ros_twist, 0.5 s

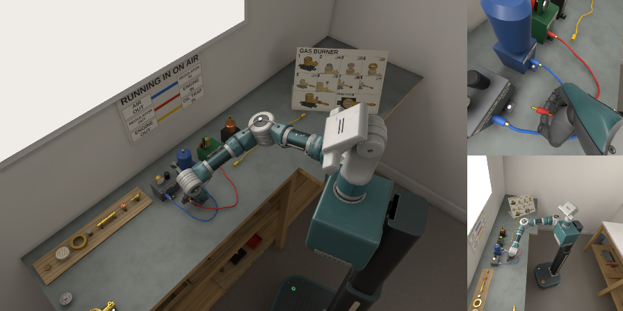R 607 -19 24, 36 33 -87, -27 -86 -43, 2, tips 17 34 106, 19 56 108, 7 45 62, -11 44 56, -22 42 51. Base. Camera 74 571 1227, 30 -56 -77, -89 -45 -3

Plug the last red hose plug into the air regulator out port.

twist: {linear: {x: 0.024, y: -0.008, z: 0.001}, angular: {x: 0.02, y: 0.02, z: -0.04}}
gripper: {position: 0.000}
thumb: {thumb_x: 0.002, thumb_y: 0.005, thumb_z: -0.002}
index: {index_x: 0.001, index_y: -0.005, index_z: -0.003}
middle: {middle_x: 0.000, middle_y: 0.000, middle_z: 0.000}
ring: {ring_x: 0.000, ring_y: 0.000, ring_z: 0.000}
little: {little_x: 0.000, little_y: 0.000, little_z: 0.000}
cmd_vel: {linear: {x: 0.000, y: 0.000}, angular: {z: 0.000}}
